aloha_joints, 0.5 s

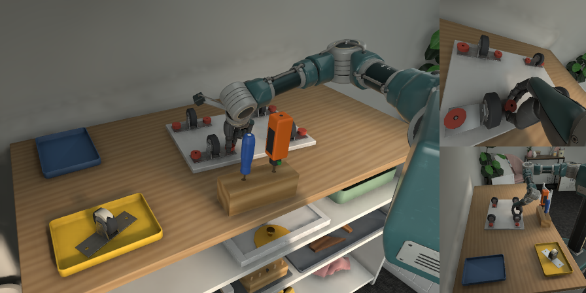R joints 89 45 -101 106 55 -101 134, 551 -211 37, 9 4 -99, 34 -94 0, 22, tips 14 29 124, 24 66 125, 6 66 125, -9 40 60, -21 39 55. Torso joints 602. Base. Camera 129 501 557, 46 -71 -54, -83 -55 3
[1.552, 0.784, -1.759, 1.858, 0.964, -1.757, 2.340, 0.22, 0.014, 0.029, 0.124, 0.024, 0.066, 0.125, 0.006, 0.066, 0.125, -0.009, 0.040, 0.060, -0.021, 0.039, 0.055, 0.602, 0.000, 0.000, 0.000]

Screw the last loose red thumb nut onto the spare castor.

[1.525, 0.841, -1.759, 1.912, 0.874, -1.656, 2.184, 0.30, 0.015, 0.027, 0.124, 0.024, 0.069, 0.125, 0.006, 0.069, 0.125, -0.009, 0.040, 0.062, -0.021, 0.039, 0.056, 0.612, 0.000, 0.000, 0.000]
